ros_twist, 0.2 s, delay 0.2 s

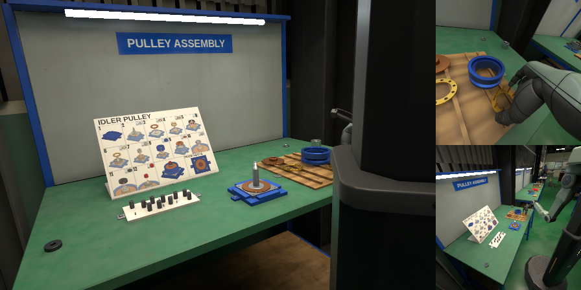R 655 48 44, 4 29 -96, 99 -11 1, 53, tips 20 7 149, 20 105 150, 8 52 89, -13 49 80. Base. Camera -360 150 352, 91 34 -23, 33 -94 -7

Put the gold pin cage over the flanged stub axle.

twist: {linear: {x: 0.000, y: 0.000, z: 0.000}, angular: {x: 0.00, y: 0.00, z: 0.00}}
gripper: {position: 0.049}
thumb: {thumb_x: 0.001, thumb_y: 0.019, thumb_z: 0.000}
index: {index_x: 0.000, index_y: -0.026, index_z: 0.000}
middle: {middle_x: 0.000, middle_y: 0.000, middle_z: 0.000}
ring: {ring_x: 0.000, ring_y: 0.000, ring_z: 0.000}
cmd_vel: {linear: {x: 0.000, y: 0.000}, angular: {z: 0.00}}
